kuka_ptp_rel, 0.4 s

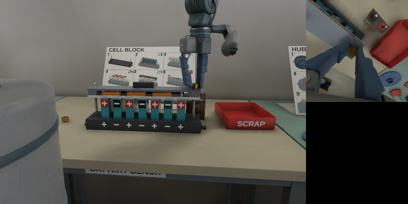R joints 54 48 85 0 46 118, 406 -508 949, 0 0 -100, 15 -99 0, 24. Torso joints 264. Base. Camera -311 -275 1079, 96 -11 -25, -12 -99 -1

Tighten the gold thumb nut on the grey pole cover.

PTP_REL {A1 -0.04, A2 0.04, A3 -0.08, A4 -0.15, A5 0.13, A6 0.23}
GRIP(36.9)
